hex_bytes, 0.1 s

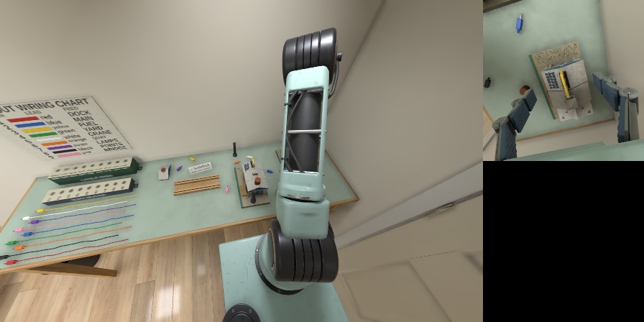R 282 583 606, 1 100 0, -18 0 98, 106. Base. Head -11 52. Camera 740, 0 79 62, 100 0 0

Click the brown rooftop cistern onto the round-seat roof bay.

7CA7377887FC7F883F863800800800800800
